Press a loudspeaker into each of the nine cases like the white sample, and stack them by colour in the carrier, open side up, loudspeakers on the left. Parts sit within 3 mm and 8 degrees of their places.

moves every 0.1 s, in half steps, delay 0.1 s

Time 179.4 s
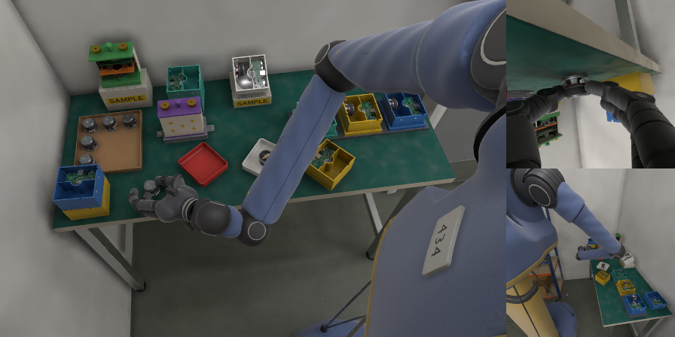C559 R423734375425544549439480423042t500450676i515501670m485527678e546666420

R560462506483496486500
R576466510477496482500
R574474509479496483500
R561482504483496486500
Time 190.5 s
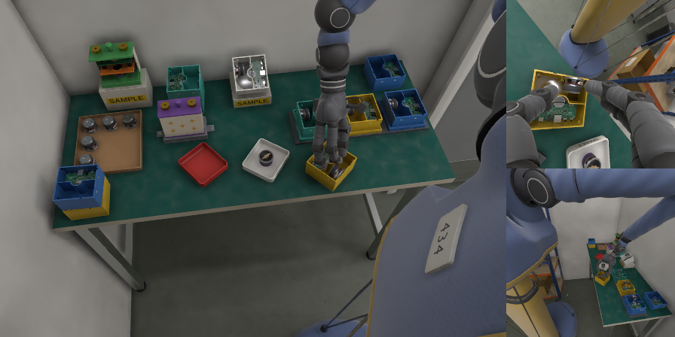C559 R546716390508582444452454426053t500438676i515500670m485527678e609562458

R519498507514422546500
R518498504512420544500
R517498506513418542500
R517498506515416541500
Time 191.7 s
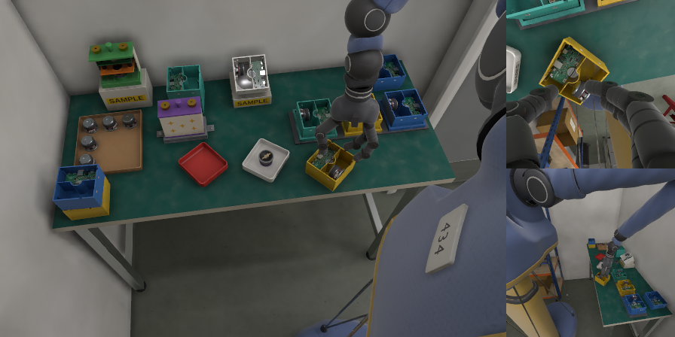C559 R556717397503598481600497496053t500438676i515500670m485527678e611550456

R517498506518410512500e500500498
R515498506517418508500
R514498503515430506500
R510498502512448503500
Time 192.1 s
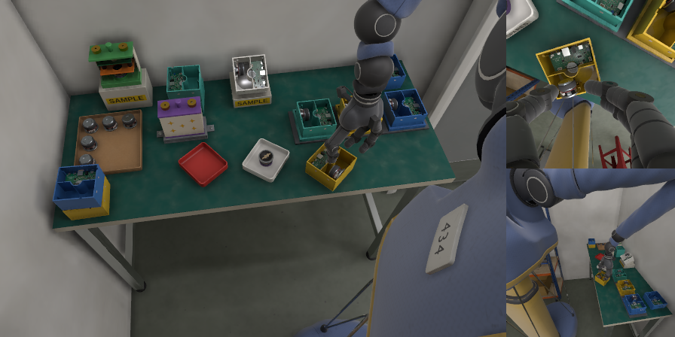C559 R559718399501600494583503556053t500438676i515500670m485527678e612550456

R506498499508468502500
R502498499504484501500
hold
hold
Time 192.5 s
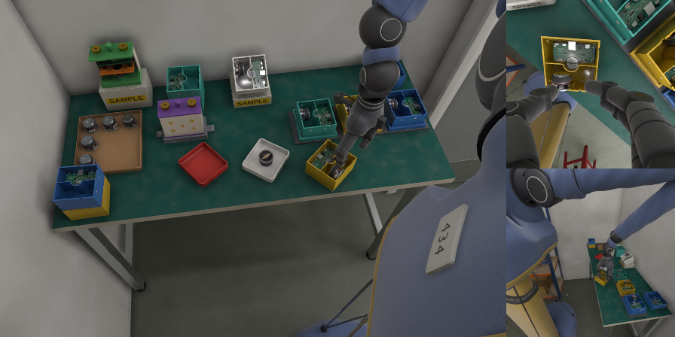C559 R560718400500600500564500577053t500438676i515500670m485527678e611550456

hold
R501502496t500512500i500541508m500521500
R501506496500502500500t500504500i500552508m500529500
R503514497t500498500i500545506m500529499
R503520497500502500500i500529500m500517499
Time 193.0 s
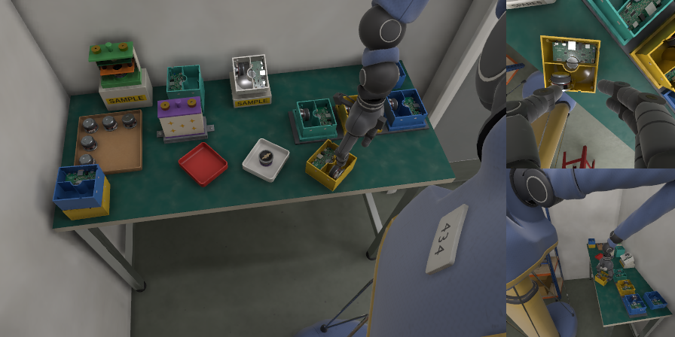C559 R560719400500600500564500576069t500445677i515530678m485543679e611551456

R503524495500502500500
R503524497500502500500
R505522497
R505518497
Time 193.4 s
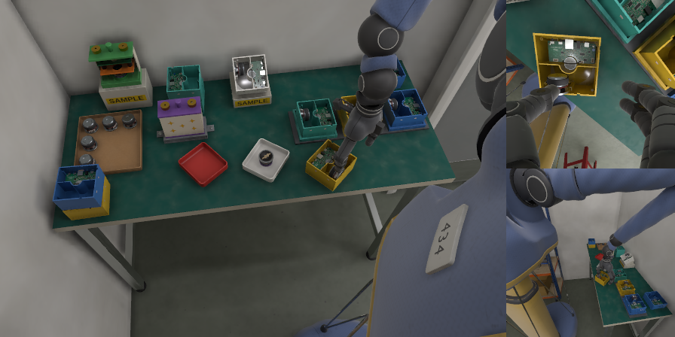C559 R561724400500600500565500576097t500439677i515558678m485559678e610556457

R506522499
R506528499502500499500
R508532500
R508530500t500502501
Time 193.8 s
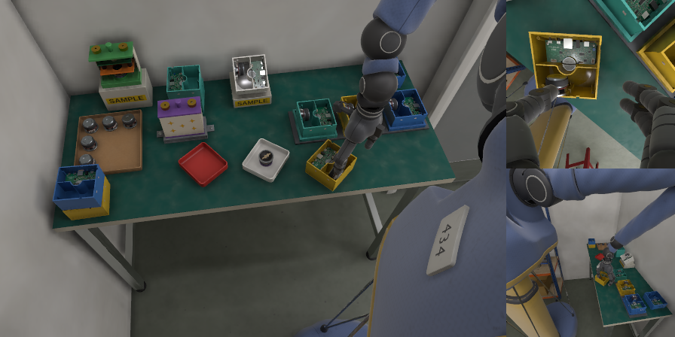C559 R561727399498600498566503575099t500438676i515559678m485559678e610557457

R508528500
R508526500
R508528500t500504502
R508530500
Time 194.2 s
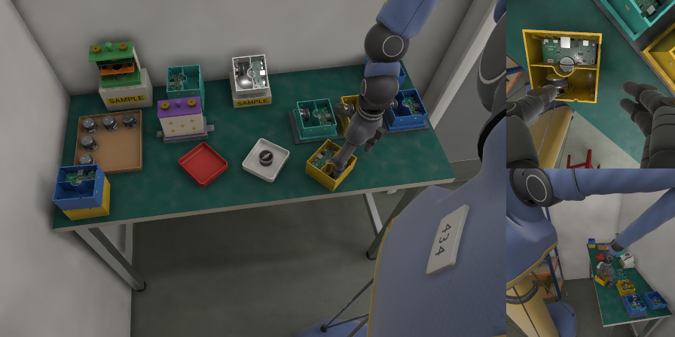C559 R561730399496600496566506575101t500436675i515559678m485559678e610558457

R510528502t500505503
Rt500506503
hold
Rt500508503
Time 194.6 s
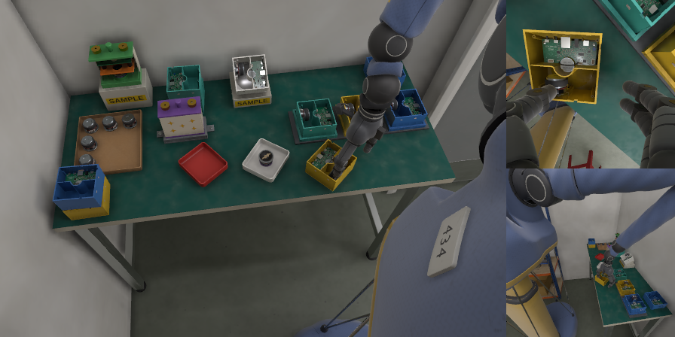C559 R561730399494600494565508575101t500436676i515559678m485559678e610557457

R508524500t500508503
R508512500t500509503
R506498499
R495480497t500509502
